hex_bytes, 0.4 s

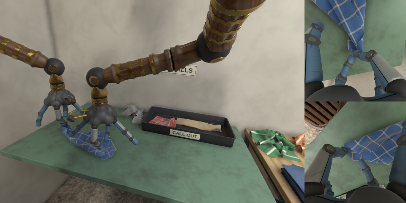R -193 419 557, 1 100 0, 13 0 99, 39, tips 0 -30 179, 146 0 158, 0 29 179, -146 0 157. L -433 412 691, 0 100 0, 23 0 -97, 0, tips 0 9 179, 116 0 177, 1 -11 179, -116 0 177. Base. Camera 485, 2 36 93, 100 -6 0

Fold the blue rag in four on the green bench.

84D7E8A1A7EE81D8C7CC3800800800800800800800800800800800800800800800800800800FFF800800800800800800800800800800800800800800800
